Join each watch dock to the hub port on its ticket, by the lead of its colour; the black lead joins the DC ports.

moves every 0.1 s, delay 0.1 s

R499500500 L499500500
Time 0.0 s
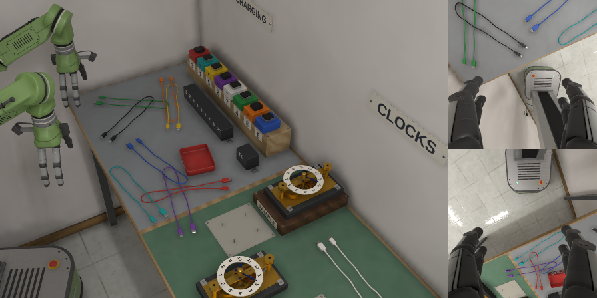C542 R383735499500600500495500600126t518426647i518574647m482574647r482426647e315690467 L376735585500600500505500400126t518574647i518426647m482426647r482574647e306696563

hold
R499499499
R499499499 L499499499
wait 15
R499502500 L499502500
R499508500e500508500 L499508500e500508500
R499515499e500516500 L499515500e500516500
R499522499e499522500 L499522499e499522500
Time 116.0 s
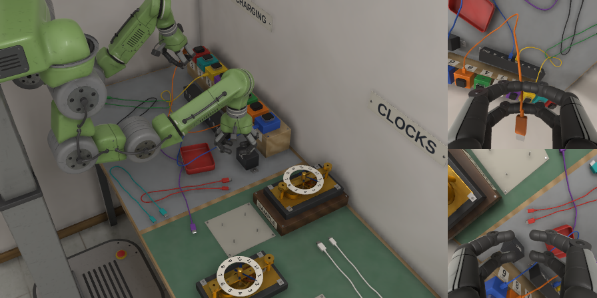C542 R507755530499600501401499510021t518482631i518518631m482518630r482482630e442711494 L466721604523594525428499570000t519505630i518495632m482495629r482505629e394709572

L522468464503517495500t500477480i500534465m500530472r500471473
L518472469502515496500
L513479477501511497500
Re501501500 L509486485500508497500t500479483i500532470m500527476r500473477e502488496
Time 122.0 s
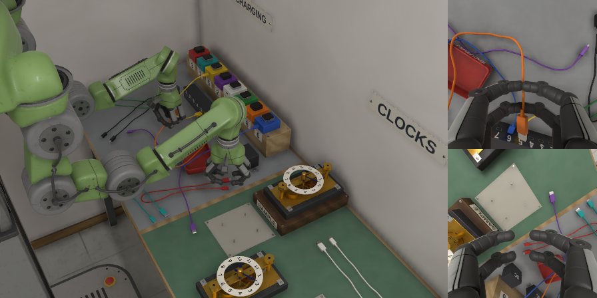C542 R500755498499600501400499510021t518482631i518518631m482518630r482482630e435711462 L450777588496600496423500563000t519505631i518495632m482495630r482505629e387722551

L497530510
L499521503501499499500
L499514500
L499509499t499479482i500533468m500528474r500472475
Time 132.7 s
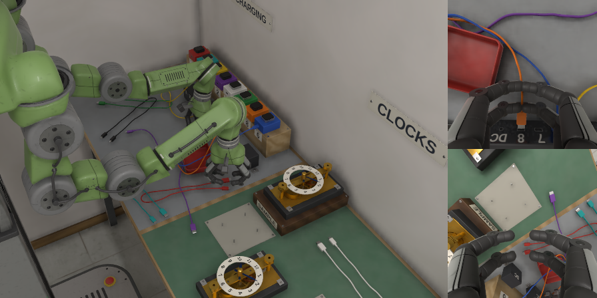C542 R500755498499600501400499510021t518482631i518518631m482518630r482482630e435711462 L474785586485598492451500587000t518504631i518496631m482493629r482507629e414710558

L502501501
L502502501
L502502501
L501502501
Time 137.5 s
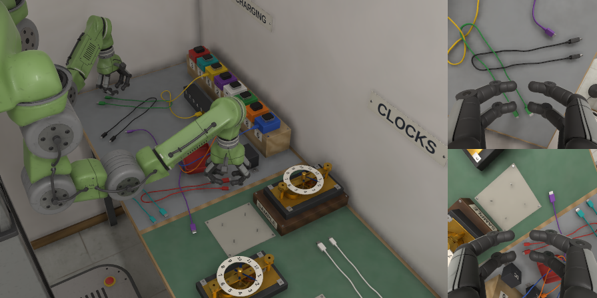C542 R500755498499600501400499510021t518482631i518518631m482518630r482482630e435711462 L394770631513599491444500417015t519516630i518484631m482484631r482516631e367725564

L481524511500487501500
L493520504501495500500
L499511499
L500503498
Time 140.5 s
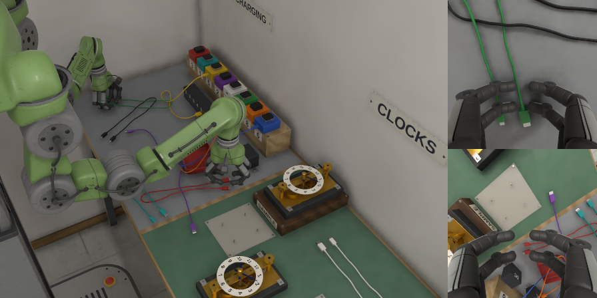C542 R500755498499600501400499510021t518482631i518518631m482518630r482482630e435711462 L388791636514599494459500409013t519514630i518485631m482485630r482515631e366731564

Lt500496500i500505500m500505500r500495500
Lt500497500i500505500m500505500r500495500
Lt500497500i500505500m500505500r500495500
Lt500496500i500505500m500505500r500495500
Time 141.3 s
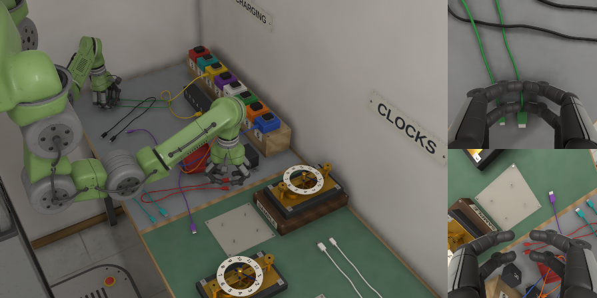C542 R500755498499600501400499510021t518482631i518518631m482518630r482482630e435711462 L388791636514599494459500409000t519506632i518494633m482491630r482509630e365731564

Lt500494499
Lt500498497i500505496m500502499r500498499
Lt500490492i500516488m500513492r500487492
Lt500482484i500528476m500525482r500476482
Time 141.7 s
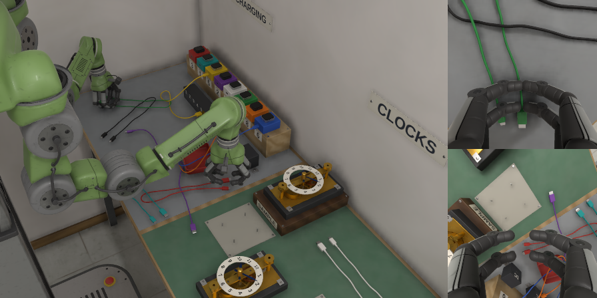C542 R500755498499600501400499510021t518482631i518518631m482518630r482482630e435711462 L388791636514599494459500409000t519506631i518495632m482492630r482508630e365731564

Lt500478481i500532469m500529475r500471475
Lt499481484i500529474m500526479r500475480
Lr500474480
Lt499481484i500530474r500474479
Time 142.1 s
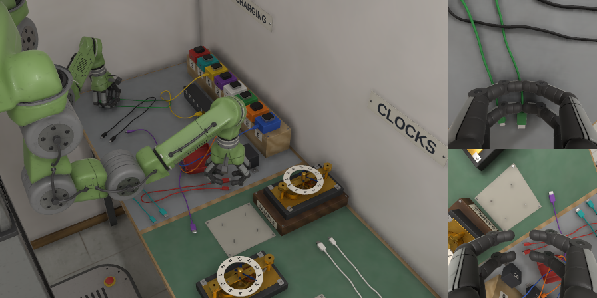C542 R500755498499600501400499510021t518482631i518518631m482518630r482482630e435711462 L388791636514599494459500409000t518504630i518495631m482493629r482507629e365731564

Lt500480484i500530473m500527479r500473479
Lt501480483i500531472m500527478r500473478
Lm500528477r500472477
L501497498t500479482i500532471m500528476r500472476
L504488498i500532470m500529475r500471475e502495500
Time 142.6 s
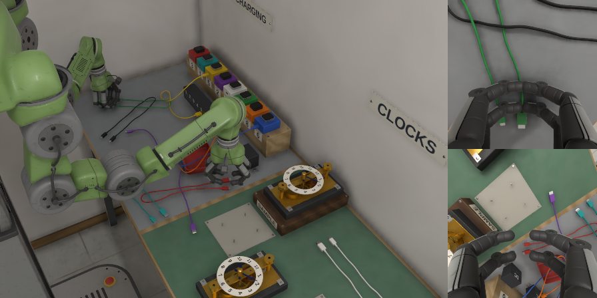C542 R500755498499600501400499510021t518482631i518518631m482518630r482482630e435711462 L388791636514599494459500409000t519504630i518495631m482493629r482507629e365731563

L509476496500503501500t500478481i500533469m500529474
L519466490501512502500i500533468m500530474r500470474
L529463482502523503500t501478480m500530473r500470473
L537468475503537504500i500534467m500530472r500469472
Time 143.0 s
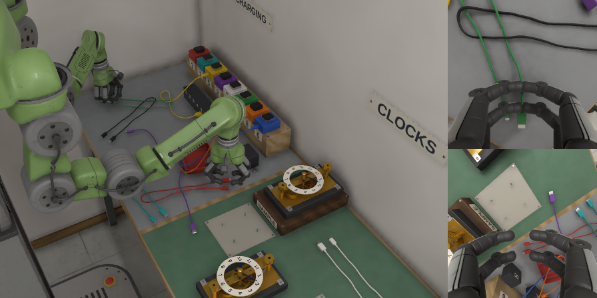C542 R500755499499600501400499510021t518482631i518518631m482518630r482482630e435711462 L394781633511599494448500415000t519504630i518495631m482493629r482507629e368728562

L542476471504547505500t499477479i500534466m500531471r500469471
L545482472504551504500i500534465
L546485475503551502500i500535464m500532470r500468470
L548490478501551501500i500535465
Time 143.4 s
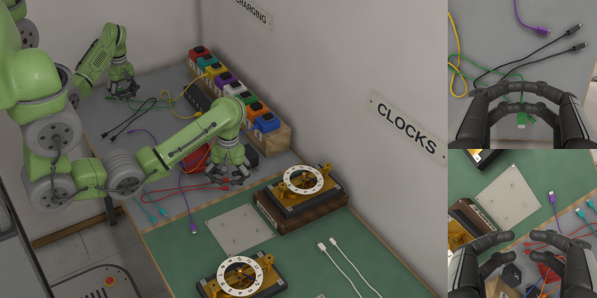C542 R500755498499600501400499510021t518482631i518518631m482518630r482482630e435711462 L412771621501600496406500467000t518504630i518495631m482493629r482507629e375723558

L550494482499551500500
L553497486496551500500
L555501489495551501500
L556505491495550501500
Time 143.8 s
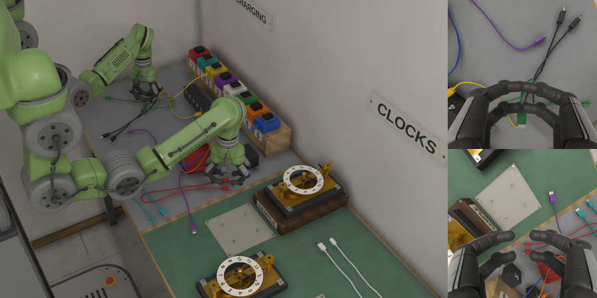C542 R500755498500600501400499510021t518482631i518518631m482518630r482482630e435711462 L434769614496600494409498542000t518504630i518496631m482493629r482507629e388717562

Re501501500 L553512493496546501500e541478515
L542524497498534501500
L529532500499520500500
L515530502500509499500
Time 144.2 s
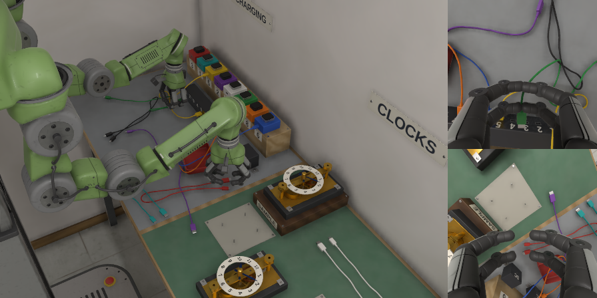C542 R501755498499600501400499510021t518482631i518518631m482518630r482482630e435711462 L454777612488599493448500585000t518504630i518496631m482493629r482507629e403710568

L506521503
L500511501
hold
hold
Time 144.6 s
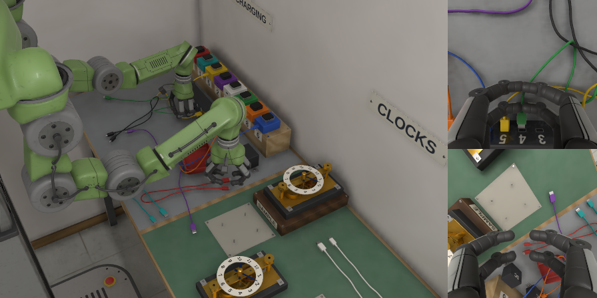C542 R500755498499600501400499510021t518482631i518518631m482518630r482482630e435711462 L458785613488599494452500588000t518504630i518496631m482493629r482507629e405711569

hold
hold
hold
hold
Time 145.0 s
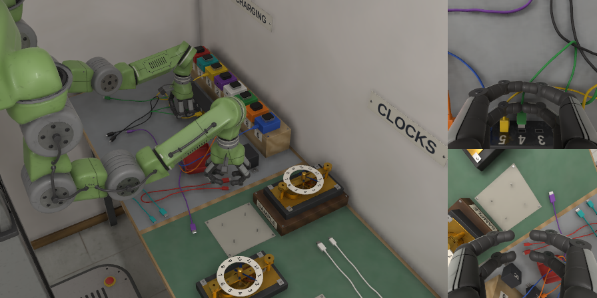C542 R500755498499600501400499510021t518482631i518518631m482518630r482482630e435711462 L458785613489599494452500588000t518504630i518496631m482493629r482507629e404712569

L499499500
hold
hold
hold
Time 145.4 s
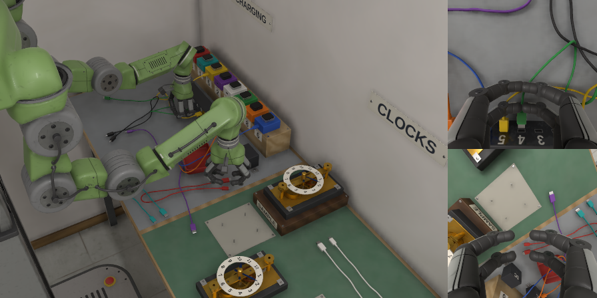C542 R500755498499600501400499510021t518482631i518518631m482518630r482482630e435711462 L457785613489599494452500588000t518504630i518496631m482493629r482507629e404711569

hold
hold
hold
hold
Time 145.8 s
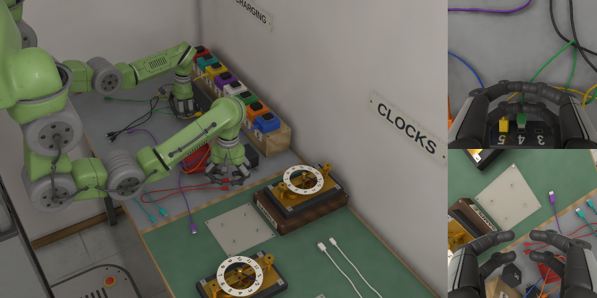C542 R500755498499600501400499510021t518482631i518518631m482518630r482482630e435711462 L457785613489599494452500588000t518504630i518496631m482493629r482507629e404711569

hold
hold
hold
hold
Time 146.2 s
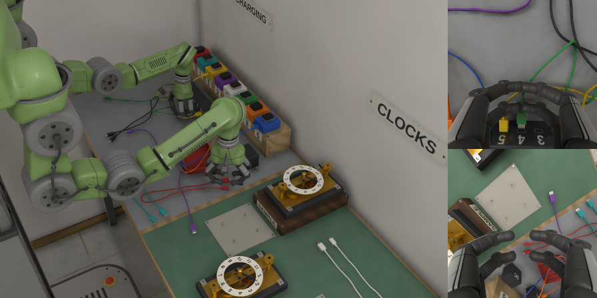C542 R500755498499600501400499510021t518482631i518518631m482518630r482482630e435711462 L457785613489599494452500588000t518504630i518496631m482493629r482507629e404711569

hold
hold
hold
hold
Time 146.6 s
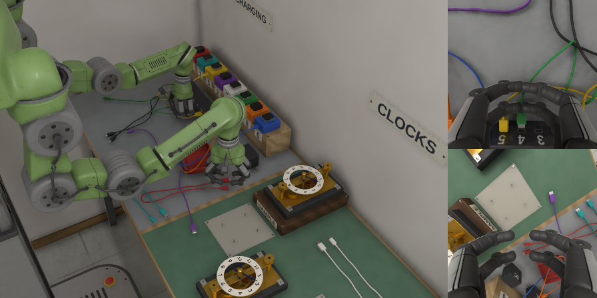C542 R500755498499600501400499510021t518482631i518518631m482518630r482482630e435711462 L457785613489599494452500588000t518504630i518496631m482493629r482507629e404711569

hold
hold
hold
hold
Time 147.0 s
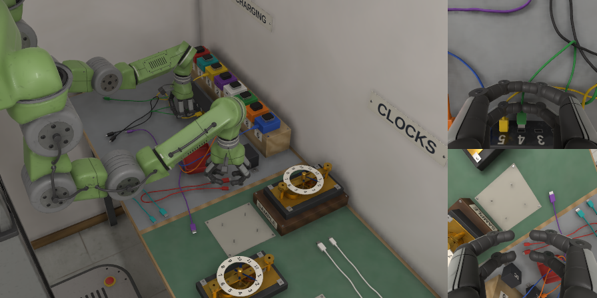C542 R500755498499600501400499510021t518482631i518518631m482518630r482482630e435711462 L457785613489599494452500588000t518504630i518496631m482493629r482507629e404711569

hold
hold
hold
hold
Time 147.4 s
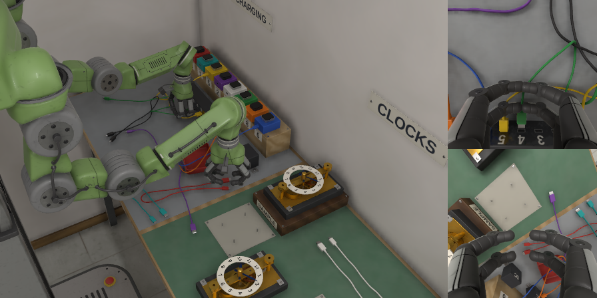C542 R500755498499600501400499510021t518482631i518518631m482518630r482482630e435711462 L457785613489599494452500588000t518504630i518496631m482493629r482507629e404711569

hold
hold
hold
hold
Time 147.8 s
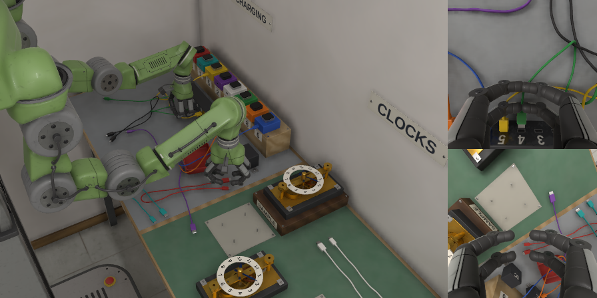C542 R500755498499600501400499510021t518482631i518518631m482518630r482482630e435711462 L457785613489599494452500588000t518504630i518496631m482493629r482507629e404711569

hold
hold
hold
L499499499499500502500
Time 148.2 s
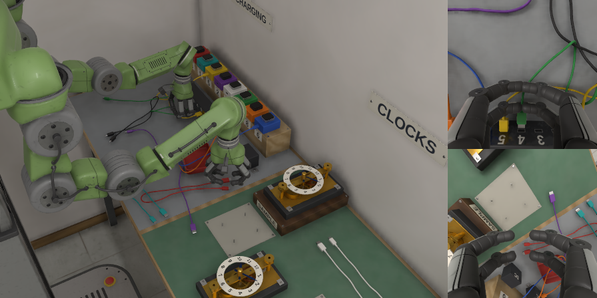C542 R500755498499600501400499510021t518482631i518518631m482518630r482482630e435711462 L457785613489599494452500588000t518504630i518496631m482493629r482507629e404711569

L500498499498500504500
L500498500497500505500
L499497500496501506500
L499497499496501506500
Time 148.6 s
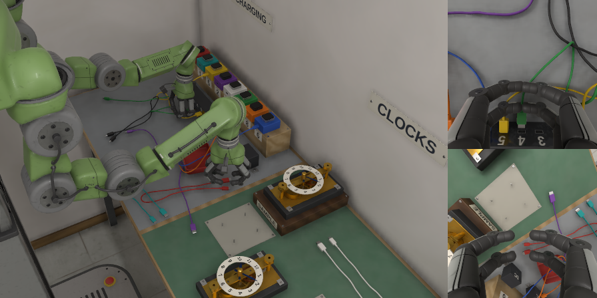C542 R500755498499600501400499510021t518482631i518518631m482518630r482482630e435711462 L457785613483598490452500588000t518504630i518496631m482493629r482507629e409706572

L499497499498500504500
L499498499499500502500
hold
hold
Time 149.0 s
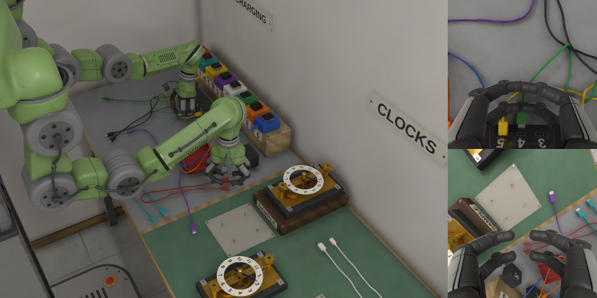C542 R500755498499600501400499510021t518482631i518518631m482518630r482482630e435711462 L457784613477597487453500588000t518504630i518496631m482493629r482507629e413703574

hold
hold
L502498501502500498500
L504497502503500497500
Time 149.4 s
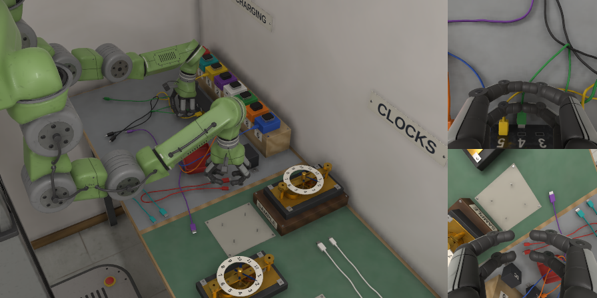C542 R500755498499600501400499510021t518482631i518518631m482518630r482482630e435711462 L458784613479597488453500588000t518504630i518496631m482493629r482507629e412704574

L503499501
L502502501501500499500
L502503501
L502502501
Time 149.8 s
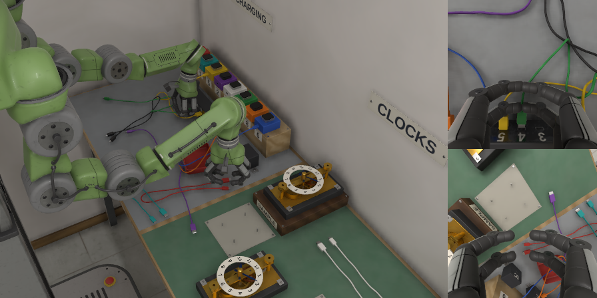C542 R500755498499600501400499510021t518482631i518518631m482518630r482482630e435711462 L460785614480598490453499588000t518504630i518496631m482493629r482507629e413704574

L502502500
L501502500
L501500501
L502498501
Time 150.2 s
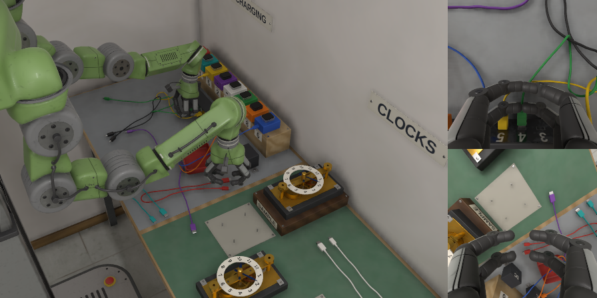C542 R500755498499600501400499510021t518482631i518518631m482518630r482482630e435711462 L460786614480598490453499588000t518504630i518496631m482493629r482507629e414702575

L504497502
L505496503
L506496503
L507496504
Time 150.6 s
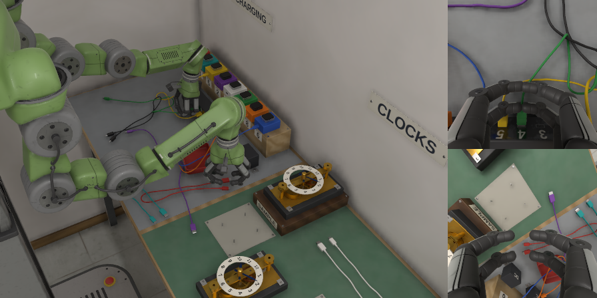C542 R500755498500600501400499510021t518482631i518518631m482518630r482482630e435711462 L462785615480597490453500588000t518504630i518496631m482493629r482507630e416700577

L507495504
L506495504
hold
L506495504
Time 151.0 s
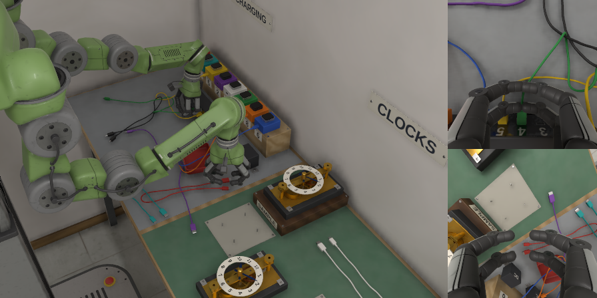C542 R500755498500600501400500510021t518482631i518518631m482518630r482482630e435711462 L462785615480597489452500588000t518504630i518496631m482493630r482507630e418697578

Lm500532469
hold
R500500502 L505495503i500534465r500469469
R497499509500496500500 L502497501t501484486i500526476m500524479r500476479
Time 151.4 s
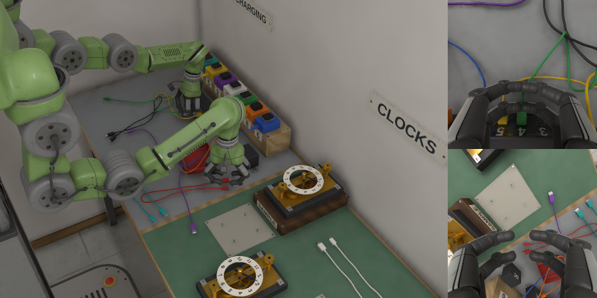C542 R500755498500600501400499510021t518482631i518518631m482518630r482482630e435711462 L462785615480597489452500588000t518504630i518496631m482493630r482507630e418697578

R494498519500492500500 L499498499500500500500t501499495i500507492m500507493r500493493
R489496532500487500500 L498498499t500510500i500491499m500493500r500507500
R483494544500483500500 L498497499t500511501i500488500m500490501r500510501
R480492552500479500500 L496489497m500489502r500511502
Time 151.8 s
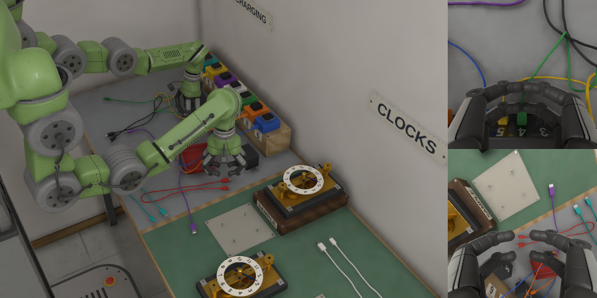C542 R496753512499600500400499492021t518482631i518518631m482518630r482482630e436709467 L462785615480597489453500588005t518512630i518491629m482489629r482511629e417699577

R478491556500477500500 L491479495t500504501r500509501
R478491553501479499500 L488465493500496500500m500498500r500502500
R481492547501482499500 L489454491501490499500m500501500r500499500
R486495534501486500500 L489456487502475498500
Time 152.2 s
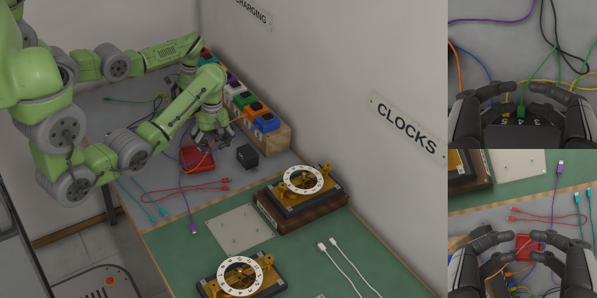C542 R488750535500600499408500462021t518482631i518518631m482518630r482482630e437705479 L459772613482598489447500585016t518516631i518484631m482483631r482518631e409702572

R492496522501490500500 L488464484503460496500
R496498510 L488472483505452496500r500499500
L489477483506450497500
L491479485506450498500
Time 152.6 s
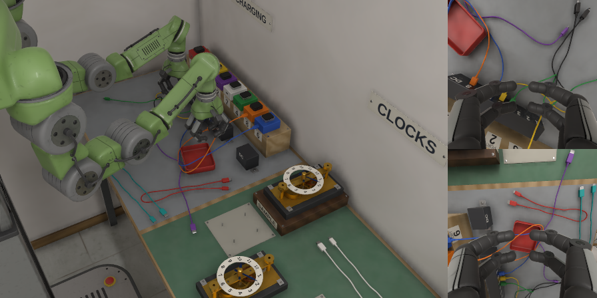C542 R485749541500600499412500453021t518482631i518518631m482518630r482482630e438704483 L455759607496599490406500535016t518516631i518484631m482484631r482516631e398709565

R500499498 L492479487506451499500
L492481489505455501500
L493484491505462501500
L495488494504472501500
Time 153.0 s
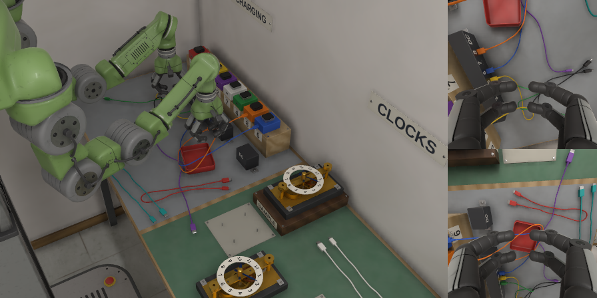C542 R486749541500600500411500454021t518482631i518518631m482518630r482482630e438704483 L452751603501600498405501470016t518516631i518484631m482484631r482516631e393713559

L497492496502481501500
L498495498501490501500
hold
hold
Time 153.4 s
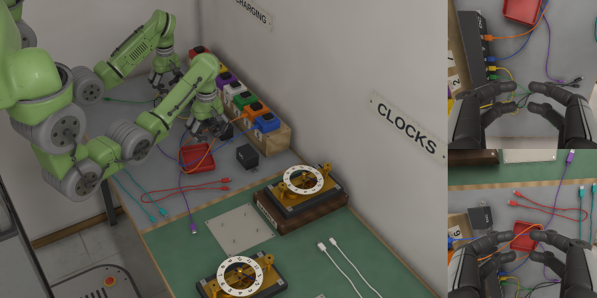C542 R486749541500600500411500454021t518482631i518518631m482518630r482482630e438704483 L451749602500600501412500453016t518516631i518484631m482484631r482516631e393713558

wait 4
R500499498
hold
hold
hold
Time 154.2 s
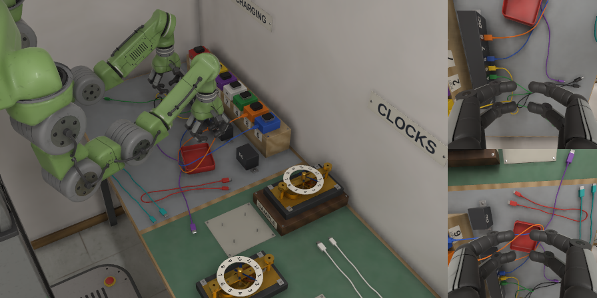C542 R486749541500600500411500454021t518482631i518518631m482518630r482482630e438704483 L451749602500600500412500453016t518516631i518484631m482484631r482516631e393713558

B500498500
B502492500
B505484500
R501500496 B508475500
B510467500
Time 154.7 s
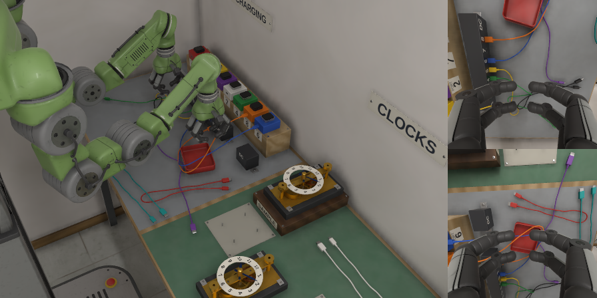C542 R488749538500600500411500454021t518482631i518518631m482518630r482482630e442704478 L453749600501600500412501453016t518516631i518484631m482484631r482516631e398713554

B512460500
B514453500
B516447500
B518442501
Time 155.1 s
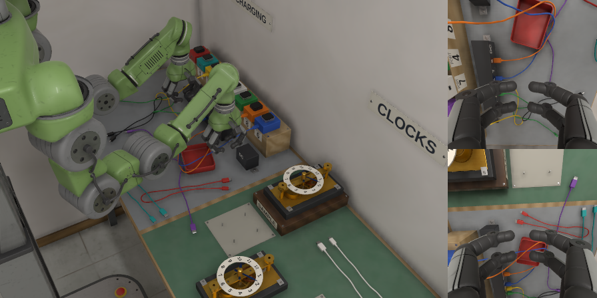C542 R503749524500600500411500454021t518482631i518518631m482518630r482482630e457704464 L468749586500600500412500453016t518516631i518484631m482484631r482516631e412713539

B519439501
B520436500
B520434500
B520432500
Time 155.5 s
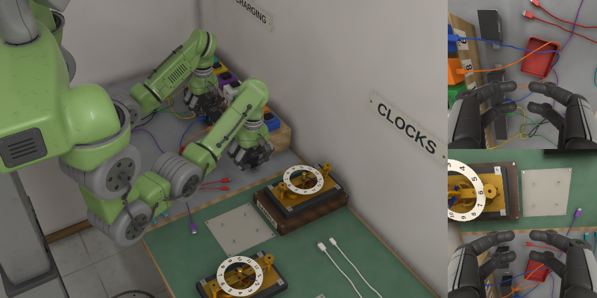C542 R523749505500600500411500454021t518482631i518518631m482518630r482482630e478704444 L488749567500600500412500453016t518516631i518484631m482484631r482516631e433713519

B520432501
L499499498 B520434501
B520437500
B518440500
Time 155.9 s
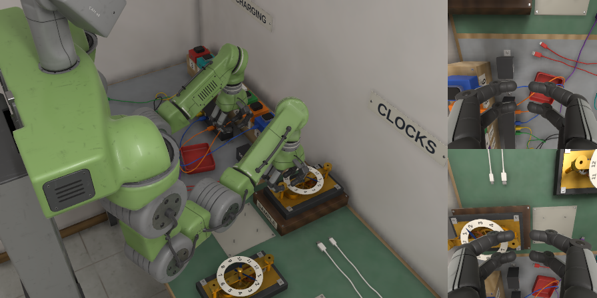C542 R545749484500600500412500453021t518482631i518518631m482518630r482482630e499704423 L510749545500600501412500453016t518516631i518484631m482484631r482516631e454713499

B517445500
B515450500
B513456500
B511463501
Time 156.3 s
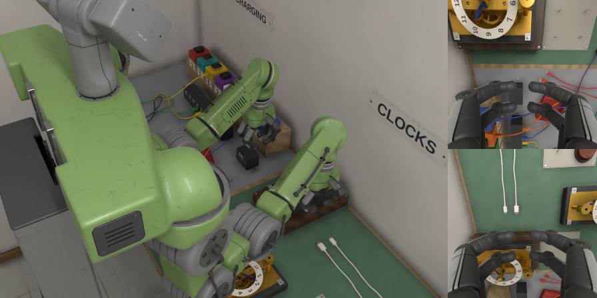C542 R563749467500600500412500453021t518482631i518518631m482518630r482482630e516704407 L528749528500600501412500453016t518516631i518484631m482484631r482516631e471713482

B509471500
B507479500
B504487500
hold
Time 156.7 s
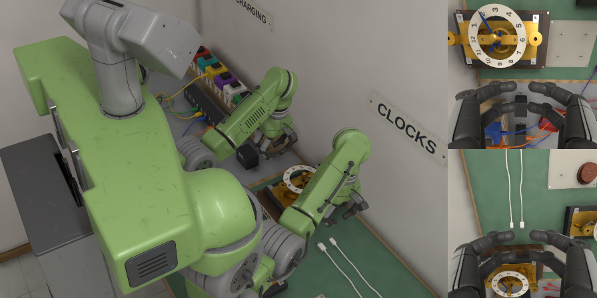C542 R572749458500600500412500453021t518482631i518518631m482518630r482482630e523704400 L536749520500600501412500453016t518516631i518484631m482484631r482516631e478713475

hold
R497500501 B500500500
R499509499499500499500
R501520497497500499500
